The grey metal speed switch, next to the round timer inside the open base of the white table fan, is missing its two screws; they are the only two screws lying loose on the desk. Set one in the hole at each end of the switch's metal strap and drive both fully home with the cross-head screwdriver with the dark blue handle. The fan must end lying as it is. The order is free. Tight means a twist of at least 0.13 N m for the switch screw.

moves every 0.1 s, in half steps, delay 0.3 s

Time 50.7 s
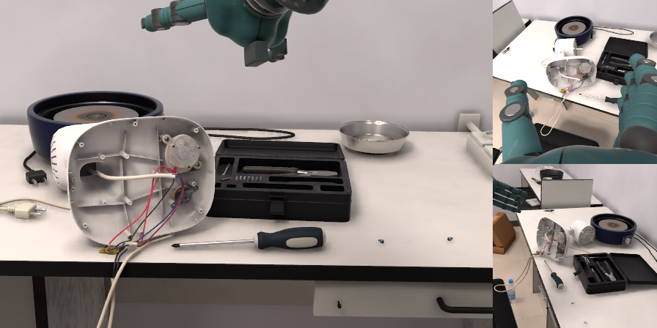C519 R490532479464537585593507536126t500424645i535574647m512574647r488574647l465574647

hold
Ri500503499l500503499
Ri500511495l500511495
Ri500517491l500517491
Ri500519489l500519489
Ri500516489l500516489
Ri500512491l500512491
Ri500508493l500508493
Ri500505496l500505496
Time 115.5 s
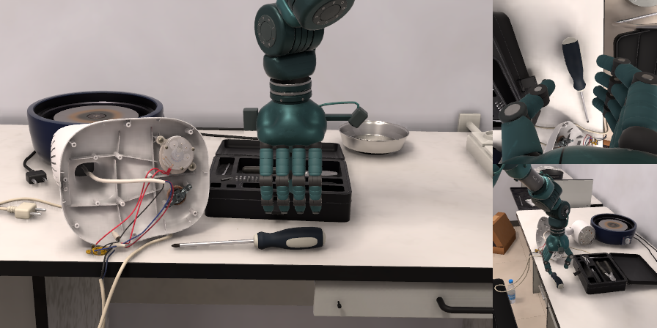C519 R518601522505600501500501400052t500463645i535534647m512534647r488534647l465534647

hold
hold
R500512500
R500528500
R500540500
R499544502
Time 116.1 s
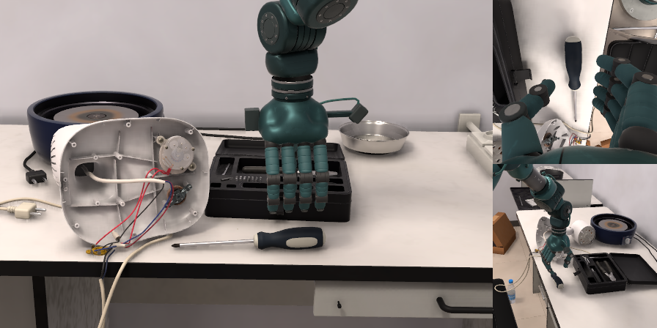C519 R517601522505600500507500400052t500463645i535534647m512534647r488534647l465534647

R500544500500498500500
R500542500
R500542500
R500540500
R502528501
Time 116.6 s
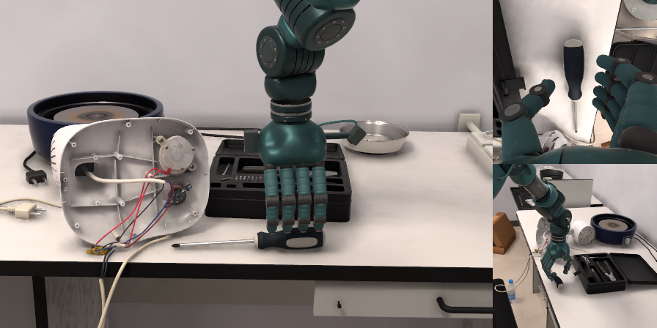C519 R517613522505600500508500400052t500463645i535534647m512534647r488534647l465534647

hold
R500502500
hold
hold
Rt500503500i500497500m500498500r500498500l500497500
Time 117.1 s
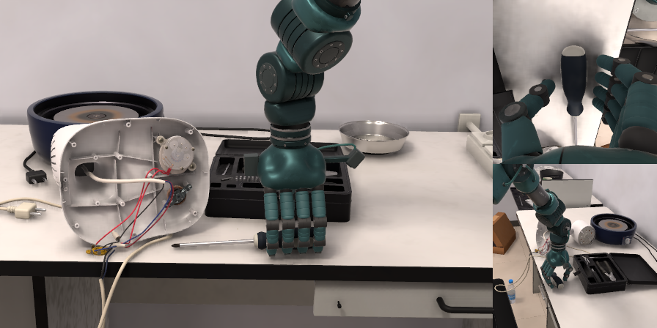C519 R517618522505600500508500400052t500463645i535534647m512534647r488534647l465534647

Rt500505500i500495500m500495500r500495500l500495500
Rt500505500i500495500l500495500
Rt500505500i500495500m500495500r500495500l500495500
Rt500506500i500495500m500495500r500495500l500494500
Rt500506500i500495500m500495500r500495500l500495500
Rt500506500i500495500m500495500r500495500l500495500
Rt500506500i500495500m500495500r500495500l500495500
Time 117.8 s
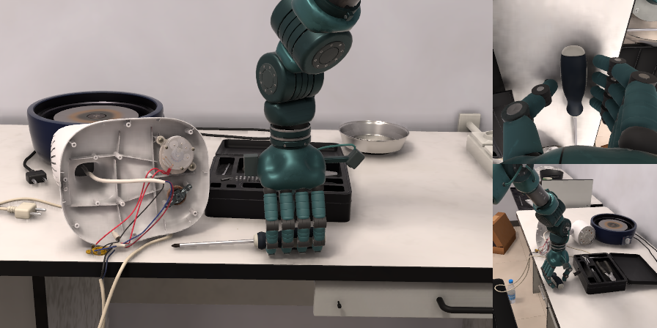C519 R517618522505600500508500400043t500468645i535528647m512529647r488529647l465528647

Rt500506500i500495500m500495500r500495500l500494500
Rt500506500i500495500m500495500r500495500l500494500
Rt500501500i500495500m500498500r500495500l500494500
Ri500500499m500500499r500495500l500494500
Ri500501500r500500499l500497500
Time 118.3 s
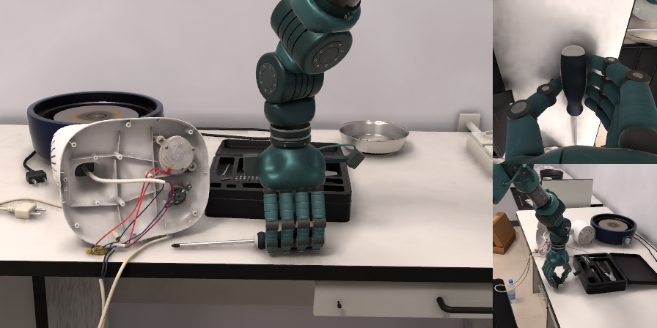C519 R517618522505600500508500400028t500475645i535521647m512522647r488521647l465520647

Rt500511497i500496499m500496499r500497499l500498499
Rt500522491i500491497m500491498r500493497l500494497
Rt500531486i500487496m500487497r500488497l500490496
Ri500487496m500487496r500488496l500489496
hold
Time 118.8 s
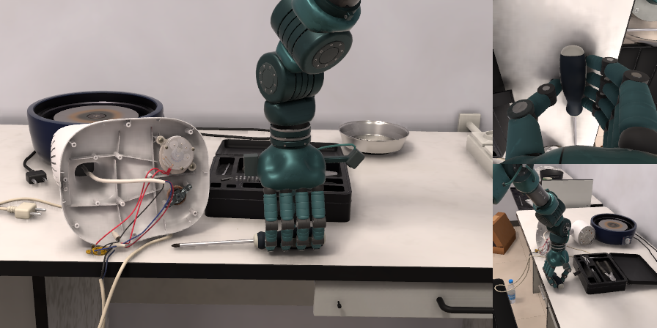C519 R517618522505600500508500400026t500476645i535520647m512521646r488519647l465516647

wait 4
R500490500
R504480501
R514470502
R527464501
R543454504
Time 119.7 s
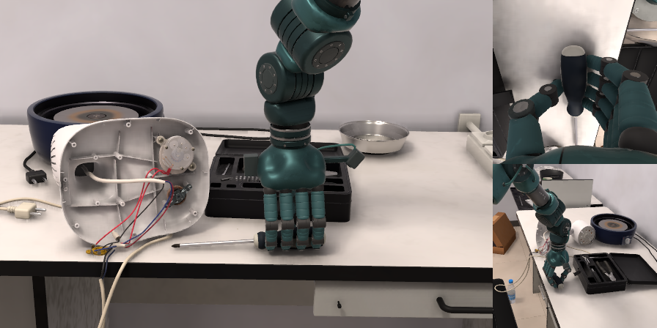C519 R518617522505600500508500400024t500477644i535520647m512521647r488519647l465516647

R555450505
R557454505
R546462505
R528478504
hold
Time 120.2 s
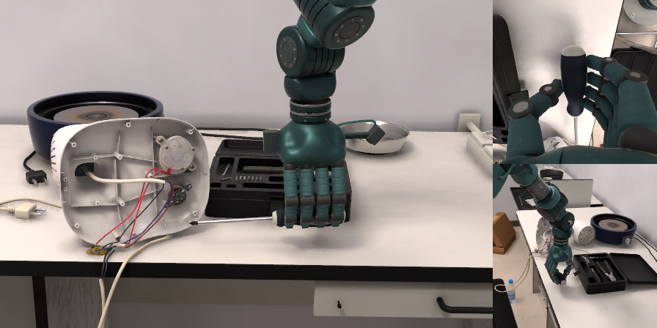C519 R529606523505600501508500400024t500477644i535520647m512521647r488519647l465516647

R500498500
hold
hold
R484502481499518496500
R466506459496536491500
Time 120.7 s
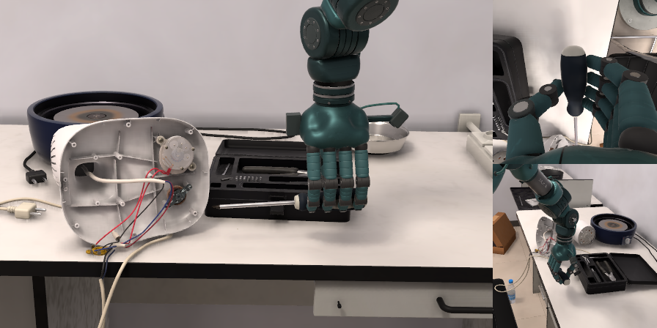C519 R532603523505600500508500400024t500477644i535520647m512521647r488519647l465516647

R451508437497552487500
R445508422499564481500
R438508408502574478500
R436508401507578475500
R430502402513580475500
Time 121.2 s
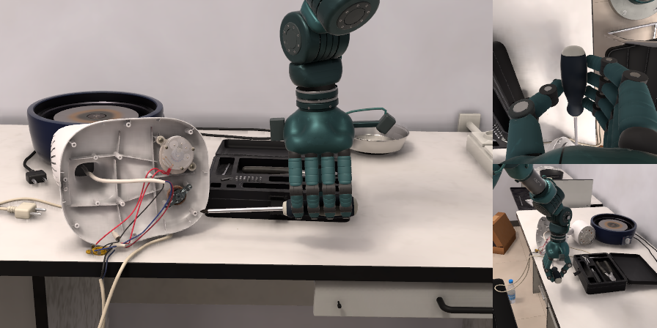C519 R525604514512599497480499402024t500478644i535520647m512521647r488519647l465516647

R424494408519576478500
R419488419520562487500t500527488i500486495m500486495
R421486432519546493500
R430484445513530497500
R447488458510518501500
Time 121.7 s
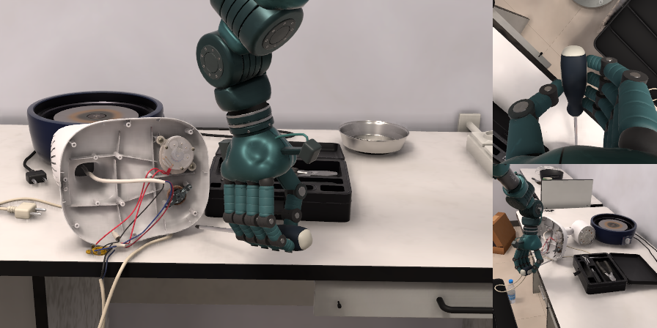C519 R507604489528596493424518438024t500478644i535520647m512521647r488519647l465516647

R465494484506510502500
R478498504
R486502519
R490502522499500502500
R489504524
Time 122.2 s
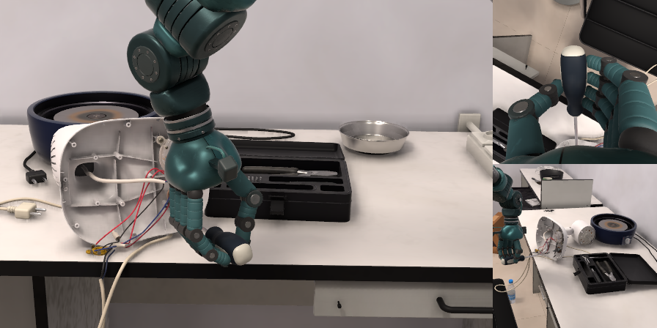C519 R492601480529596497413525457024t500477644i535520647m512521646r488519647l465516647

R490504522
R494502515
hold
hold
hold
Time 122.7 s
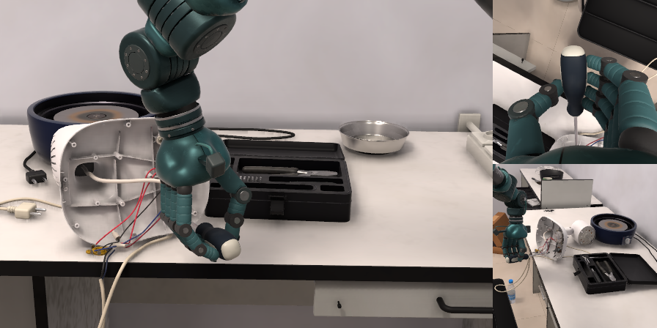C519 R490602485528596497413524457024t500477644i535520647m512521646r488519647l465516647

R502500501494502513500
R503500503489504526500
R505498504487506532500
R504498501485506533500
R505498504485506533500
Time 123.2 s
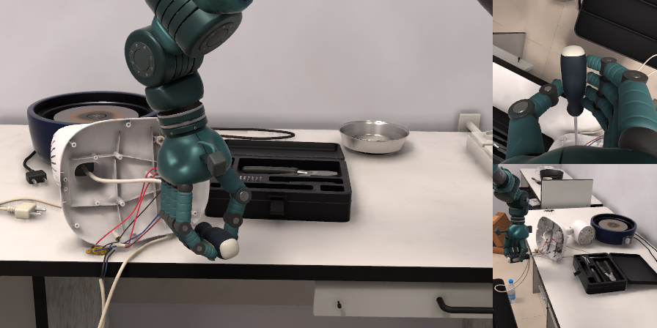C519 R490602485520598493411515458024t500477644i535520647m512521646r488519647l465516647

R505500505485504533500
R505500504485504533500
R505500504485506533500
R505500504484506535500
R504500501485506533500
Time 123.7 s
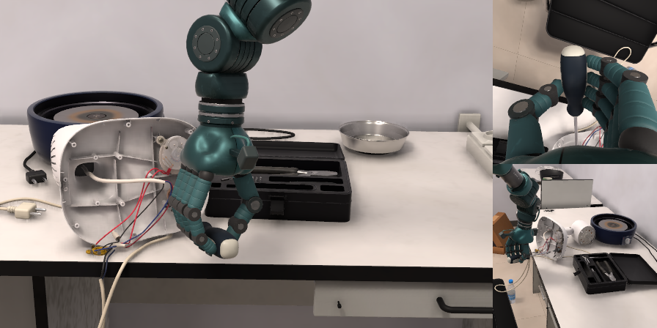C519 R490602486491598480409484462024t500477644i535520647m512521646r488519647l465516647

R506502502485506533500
R506502502483504533500
R505502504482504534500
R503502503485506533500
R503504503485506533500
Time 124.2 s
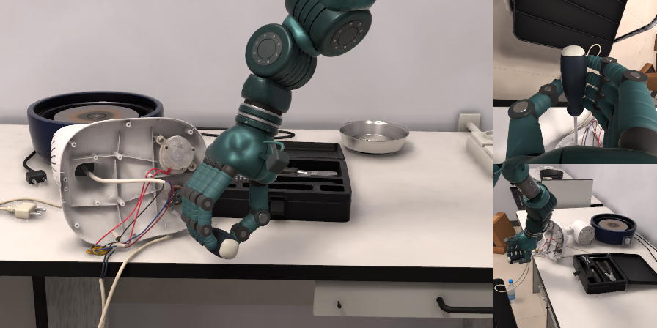C519 R491603486462587469417453470024t500477644i535520647m512521646r488519647l465516647

R504504501485506533500
R503504503485506533500
R503504503485504533500
R504504501485504533500
R504504501485506533500
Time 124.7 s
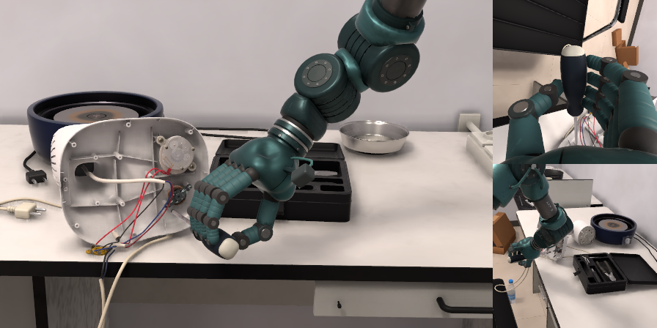C519 R491603486437567461433428482024t500477644i535520647m512521646r488519647l465516647

R504504501485506533500
R501506502485506533500
R501506502485504533500
R502506501486504529500
R502502501491504518500
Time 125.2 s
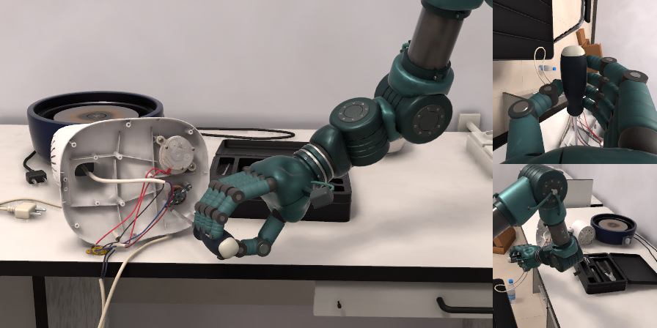C519 R491603487419541457457410496024t500477644i535520647m512520646r488519647l465516647

hold
R500500500499500502500t500527489m500485494l500488495
hold
hold
R497498503
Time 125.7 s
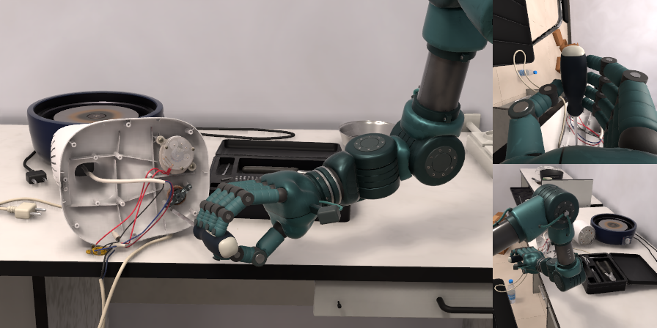C519 R492604487414526456470405503024t500477644i535520647m512520646r488519646l465516647

R496496505
R496496507
R498498506
R499500504
R499500502
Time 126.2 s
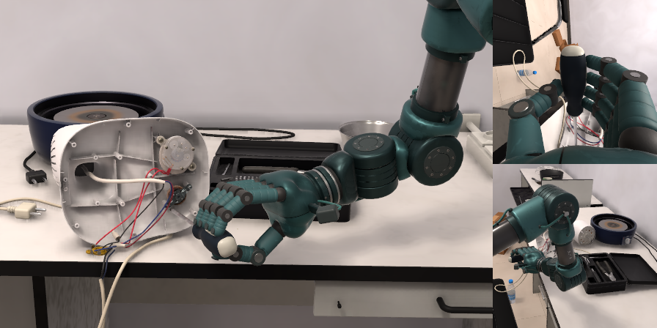C519 R491603488414526456470405503024t500477644i535519646m512520646r488518646l465516646

R499500502
hold
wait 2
R498496499506498487500
R498494499513496475500
R498492499515494469500l500490496
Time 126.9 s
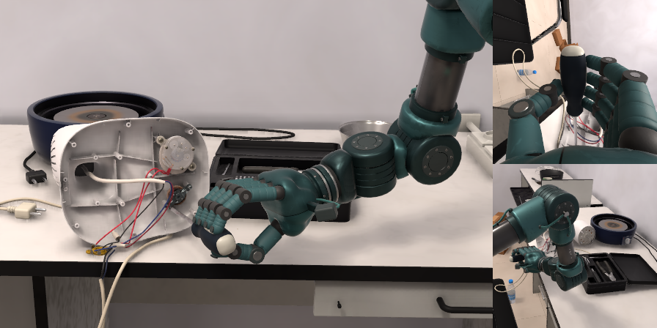C519 R491603489414526456470405503024t500477644i535519646m512520646r488518646l465516646

R498496499515494469500
R496496499515494467500
R498494501515496467500
R498494499515496467500
R496496499515494467500
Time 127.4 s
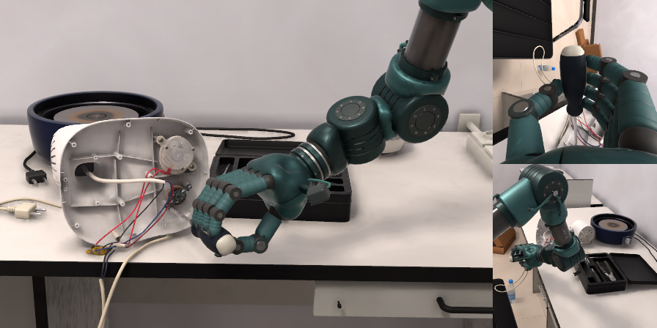C519 R490603488426552457447416490024t500477644i535519646m512520646r488518646l465516646

R496496499515494467500
R496496499515494467500
R496496499517496467500
R494496498517496467500
R496496499515494467500
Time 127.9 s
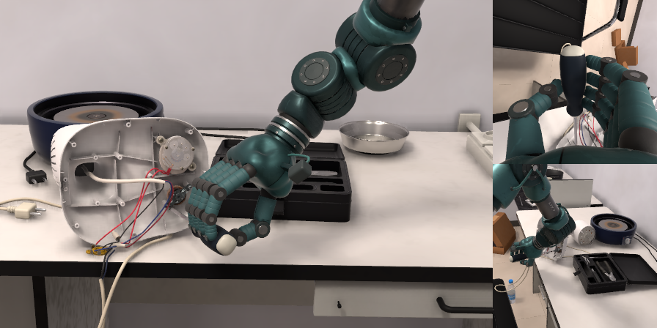C519 R490602488449578463424439476024t500477644i535519646m512520646r488518646l465516646

R496498499515494467500
R494498498515494467500
R494498498515494467500
R494498498515496467500
R494498498515496469500
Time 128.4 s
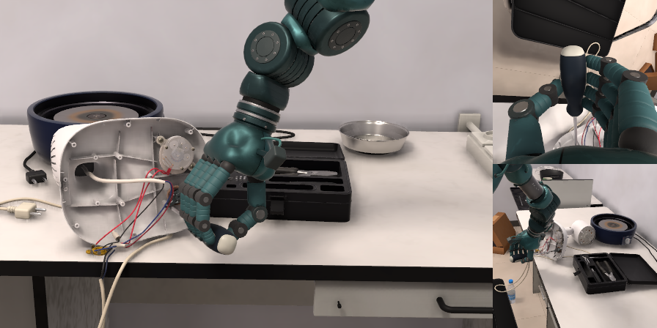C519 R489602488476593473412468466024t500477644i535519646m512520646r488518646l465516646

R495498496515494469500
R495500496515494467500
R495500496517494467500
R495502496517494467500
R494502498515494467500
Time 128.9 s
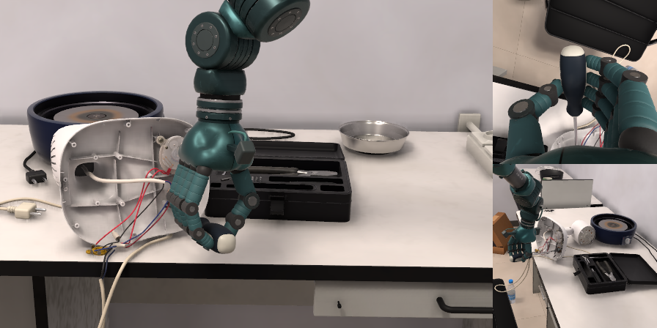C519 R489602488502599484408495460024t500477644i535519646m512520646r488518646l465516646

R494502498515494469500
R497502497510496480500
hold
hold
hold
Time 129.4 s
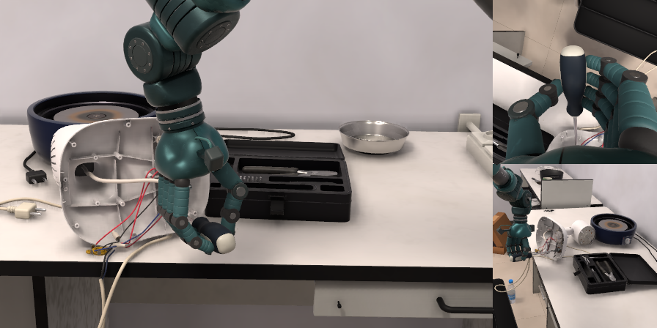C519 R488602488527596497413523457024t500477644i535519646m512520646r488518646l465516646

hold
R500502500
R500504500
hold
R499500502
hold
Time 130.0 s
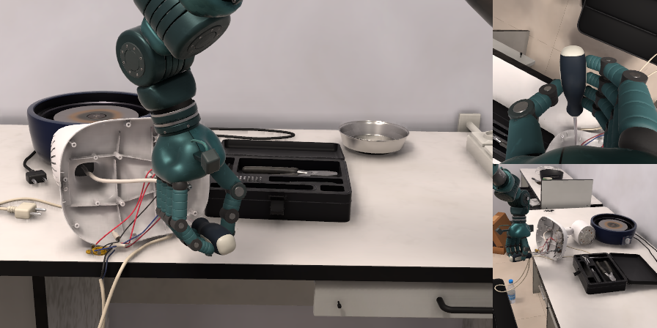C519 R488603488528596497413524457024t500477644i535519646m512520646r488518646l465516646

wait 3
R498500501
hold
R499500502
R499500502
hold
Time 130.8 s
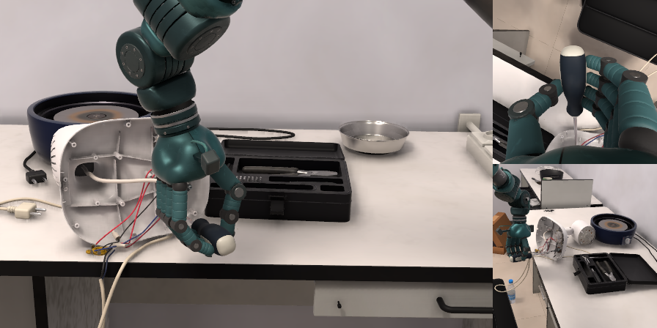C519 R488603488528596497413524457024t500477644i535519646m512520646r488518646l465516646

R499500502
hold
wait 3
R501498502495502509500
R501498502491504518500
R503498503490504522500
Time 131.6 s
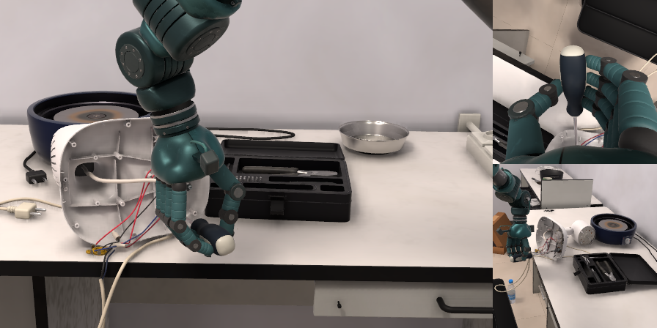C519 R488603488528596497413524457024t500477644i535519646m512520646r488518646l465516646

R503500503490504522500
R503498503490504522500
R503498503489504524500
R503498503489504524500
R503498503489504524500
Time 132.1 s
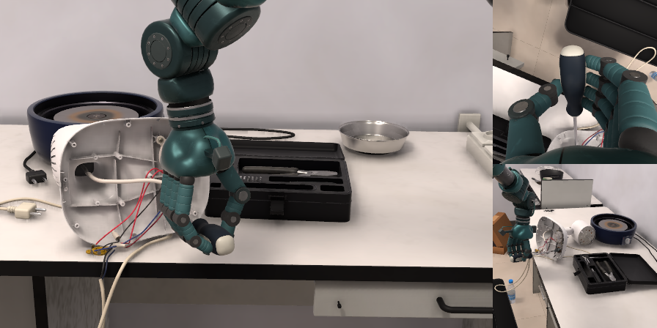C519 R488603489512599489409506459024t500476645i535519646m512519646r488518646l465516646

R501500502489504524500
R503500503489504524500
R503500503489504524500
R503500503489504524500
R503500503489504524500
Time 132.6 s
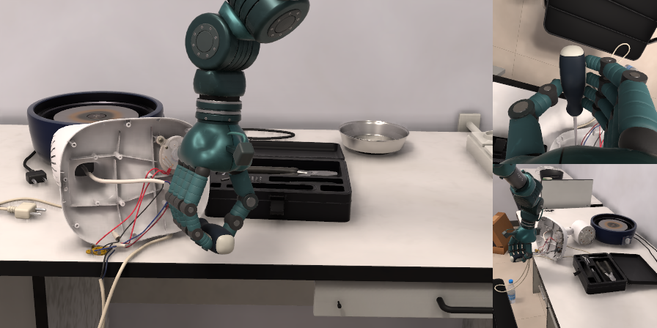C519 R489603489491598480409484462024t500476645i535519646m512519646r488518646l465515646

R503500503489504524500
R503500503489504524500
R503500503489504524500
R503502503489504524500
R503502503489502524500
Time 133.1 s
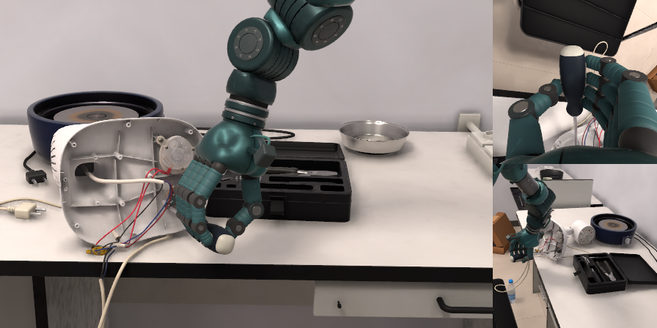C519 R489602489471591472413462468024t500476645i535519646m512519646r488518646l465515646

R503502503489502524500
R501502502489504524500
R501502502489504524500
R503502503489504524500
R503502503489504524500
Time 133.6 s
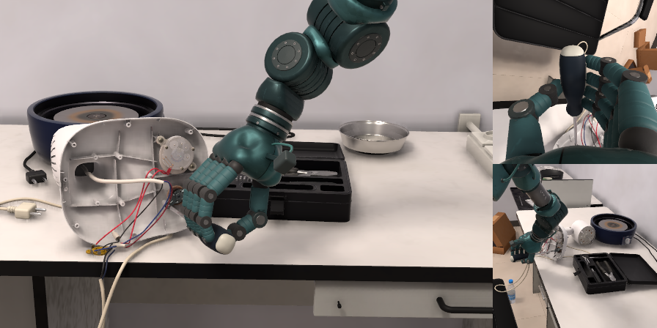C519 R490603489452581465422443475024t500476645i535519646m512519646r488518646l465515646

R503502503489504524500
R501502502489504524500l500491497
R501502502489504524500
R503504503489504524500
R501504502489504524500
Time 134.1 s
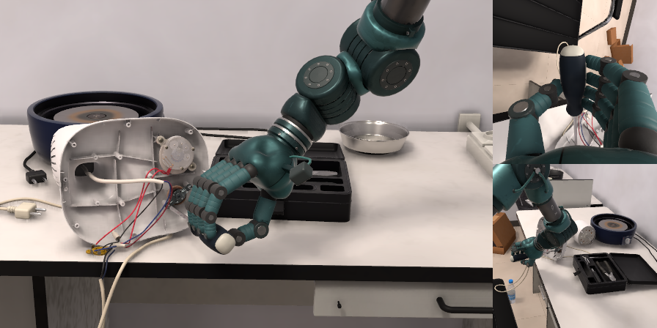C519 R490603489434564460436425484024t500476645i535519646m512520646r488518646l465515646

R502504501489504526500
R502504501489504526500
R501504502489504524500
R501502502489504524500
R501502502489504524500
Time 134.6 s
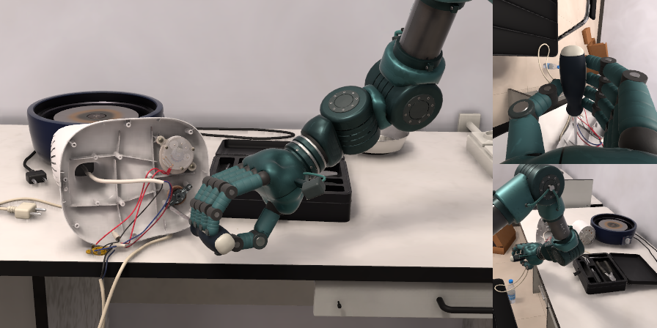C519 R490603489423547457451413493024t500476645i535519646m512519646r488518646l465515646

R502504501490502522500
R502504501494502515500
hold
hold
R498500499
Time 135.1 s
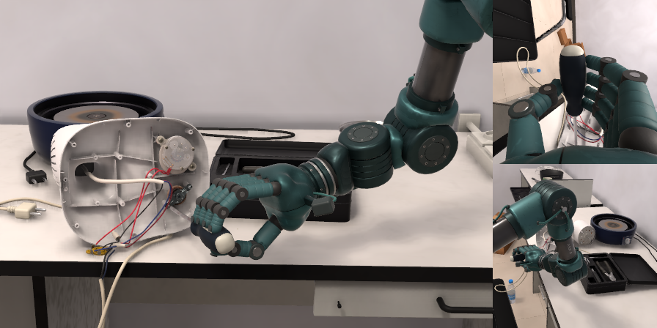C519 R491603489414527456469405502024t500476645i535519646m512519646r488518646l465515646

R499498498
hold
R501500496
hold
hold
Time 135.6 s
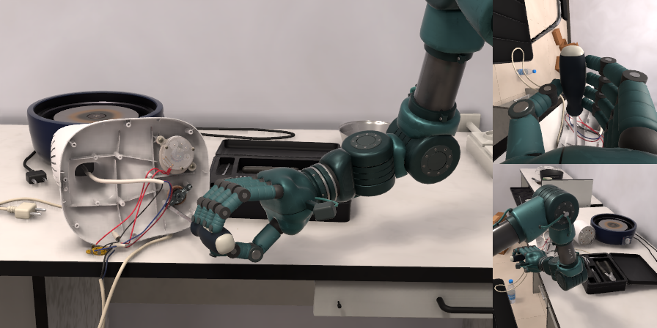C519 R490603489414526457470405503024t500476645i535519646m512519646r488518646l465515646

hold
R500498500506498487500
R498496499511496474500
R498494499515494469500
R498496499515494467500
R496494499515494467500
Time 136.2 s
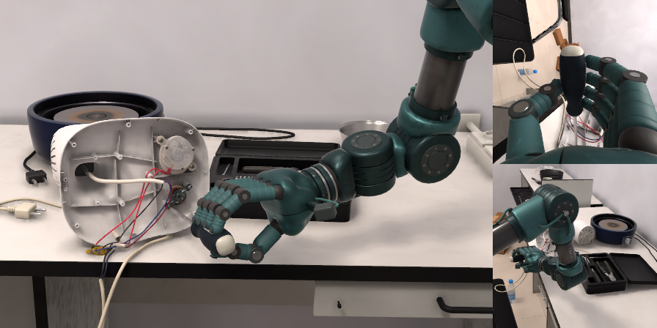C519 R490603489416532457465406500024t500476645i535519646m512519646r488518646l465515646

R496494499515494467500
R498496499515494467500
R498496499515496469500
R496496499517496469500
R494496498517494467500
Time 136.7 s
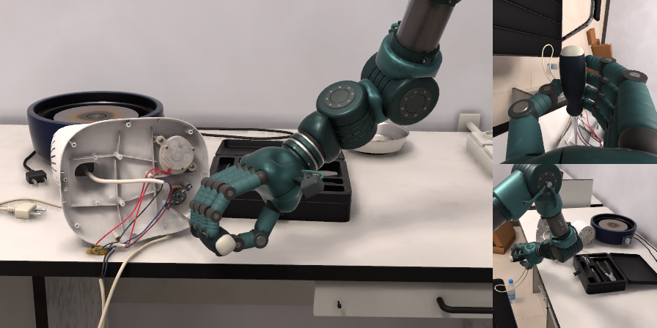C519 R490603489432560458440421486024t500476645i535519646m512519646r488518646l465515646

R494496498515494467500
R496496499515494467500
R496498499515494467500
R494498498515496467500
R494498498515496467500
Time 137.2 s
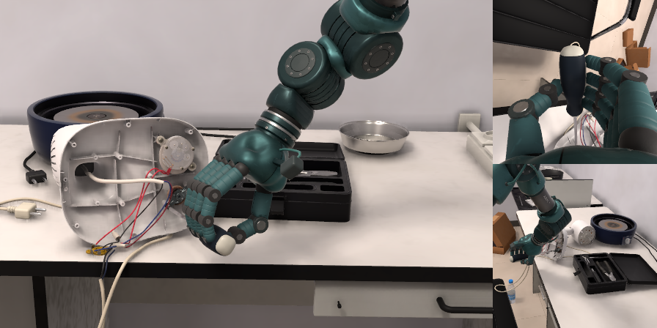C519 R490603489454582465421444474024t500476645i535519646m512519646r488518646l465515646

R496498499515494467500
R496498499515494467500
R494498498515494469500
R495500496517494469500
R495502496517494467500
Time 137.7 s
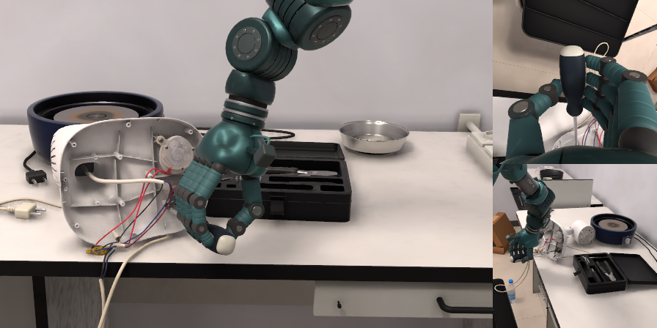C519 R489602488482595476410474464024t500476645i535519646m512519646r488518646l465516646

R495500496515494467500
R494502498515496467500
R494502498515496467500
R497502497515494469500
R497502497510496480500
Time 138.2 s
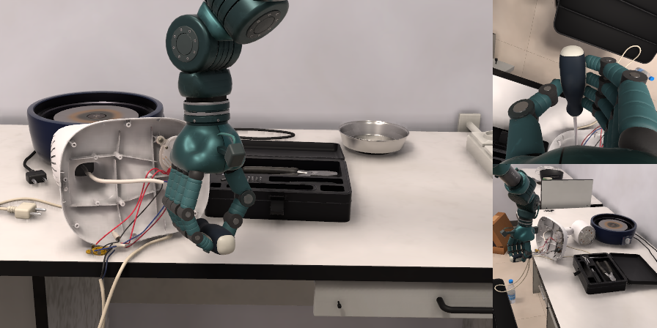C519 R488602488513599490409508458024t500476645i535519646m512519646r488518646l465516646

hold
hold
hold
R499500502
R499500504
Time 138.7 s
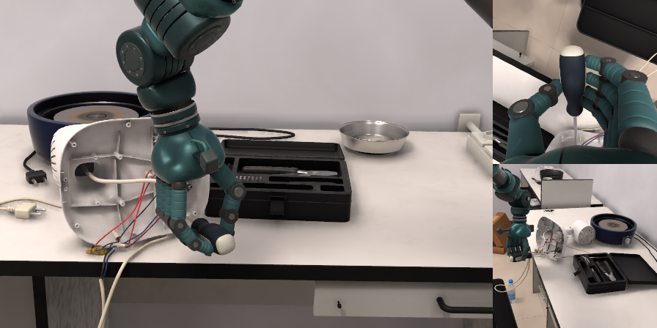C519 R488603488528596497413524457024t500476645i535519646m512519646r488518646l465516646

hold
R499500502
R501500502495500509500
R503500503493502519500
R503498505490504522500
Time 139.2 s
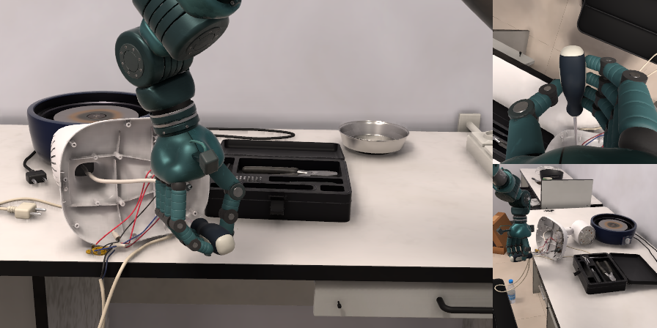C519 R488603488528596497413524457024t500476645i535519646m512519646r488518646l465516646

R501498502490504522500
R503498503489504524500
R503498503489504524500
R503498503487504525500
R501498502487504525500
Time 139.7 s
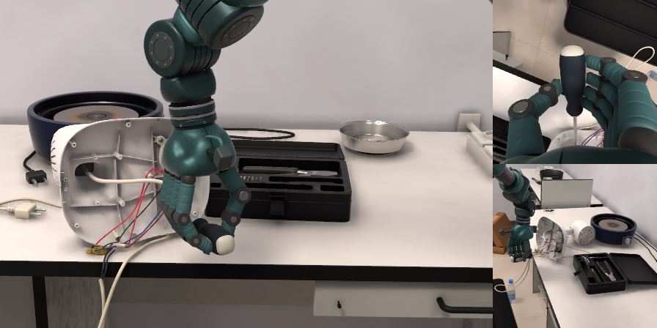C519 R488603489510599489409505458024t500476645i535519646m512520646r488518646l465516646

R503500503489504524500
R503500503489504524500
R503500503489504524500
R503500503489504524500
R503500503487504523500
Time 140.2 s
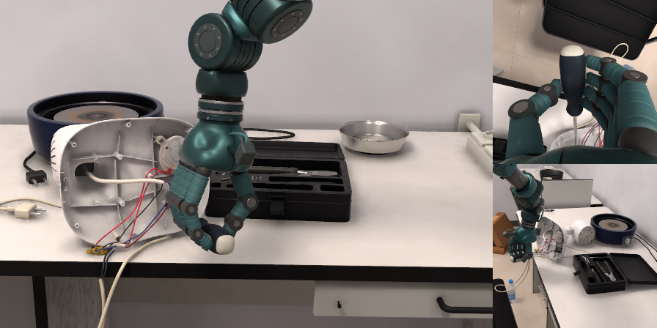C519 R489602489489597480409482462024t500476645i535519646m512520646r488518646l465516646

R503500503487504523500
R503500503489504524500
R503500503489504524500
R503502503489504524500
R503502503489504526500
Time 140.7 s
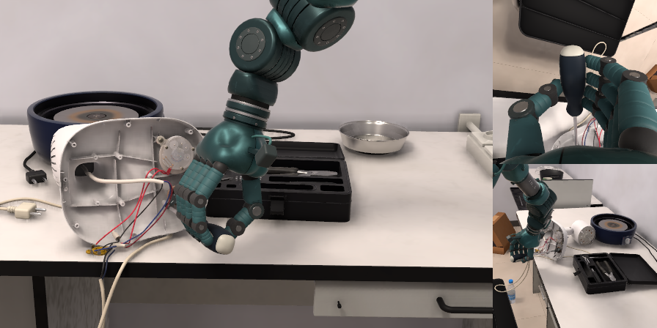C519 R489602489468590471414459469024t500476645i535519646m512520646r488518646l465516646

R503500503489504526500
R503500503489504524500
R503502503489504524500
R501502502489504524500
R501502502487504523500
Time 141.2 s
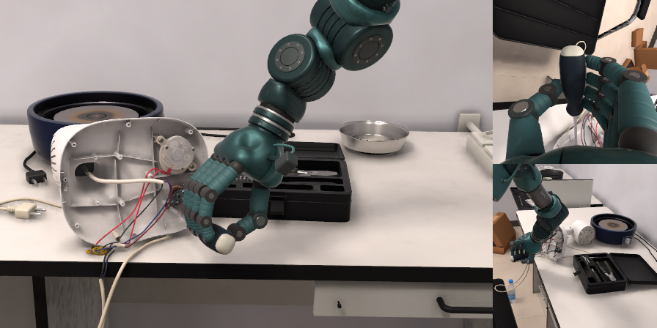C519 R490602489450579465423441475024t500476645i535519646m512519646r488518646l465516646

R503502503489504524500
R503502503489504524500
R501502502489504526500
R501504502489504524500t500528488r500490497
R501504502489504524500
